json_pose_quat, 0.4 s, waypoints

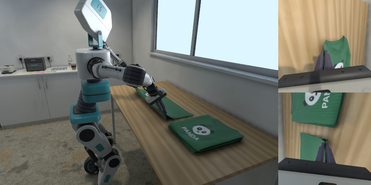R 452 -302 847, 47 0 -88, -88 0 -47, 8. L 452 325 847, 46 0 -89, 89 0 46, 5. Base. Camera -48 -1147 1338, 33 88 -34, 94 -35 0
{"right": {"position": [0.452, -0.302, 0.847], "rotation": [0.171, -0.685, 0.687, -0.172], "gripper": 0.008}, "left": {"position": [0.452, 0.325, 0.847], "rotation": [0.169, 0.687, 0.686, 0.169], "gripper": 0.005}, "base": [0.000, 0.000, 0.000]}

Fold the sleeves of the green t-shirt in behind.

{"right": {"position": [0.443, -0.302, 0.837], "rotation": [0.171, -0.685, 0.687, -0.173]}, "left": {"position": [0.444, 0.326, 0.839], "rotation": [0.169, 0.687, 0.686, 0.170], "gripper": 0.002}}
